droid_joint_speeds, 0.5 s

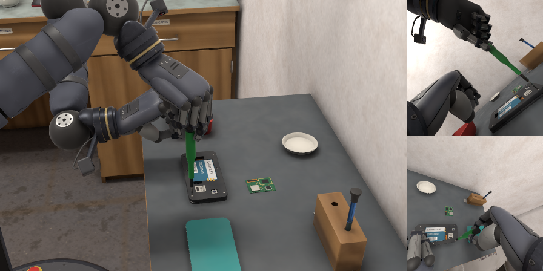R joints 2 18 -31 122 -15 -91 52, 437 -163 1022, 4 -1 -100, 94 -34 4, 2, tips 16 34 124, 16 58 125, 6 45 63, -10 43 56, -22 42 51. L joints 12 -3 -82 62 -85 -90 105, 428 -50 955, 84 25 -49, -51 3 -86, 0, tips 21 -44 80, 18 -48 125, 6 -43 74, -10 -40 67, -22 -39 60. Torso joints 924. Base. Camera 509 -868 1489, -6 83 -56, 100 7 -1

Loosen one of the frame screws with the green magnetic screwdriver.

[0.01, 0.00, 0.00, 0.01, 0.00, -0.02, -0.01, 1.00, 0.000, 0.000, 0.000, 0.000, 0.000, 0.000, 0.000, 0.000, 0.000, 0.000, 0.000, 0.000, 0.000, 0.000, 0.000, 0.00, 0.00, 0.00, 0.00, 0.00, 0.00, 0.00, 1.00, 0.000, 0.000, 0.000, 0.000, 0.000, 0.000, 0.000, 0.000, 0.000, 0.000, 0.000, 0.000, 0.000, 0.000, 0.000, 0.000, 0.000, 0.000, 0.000]
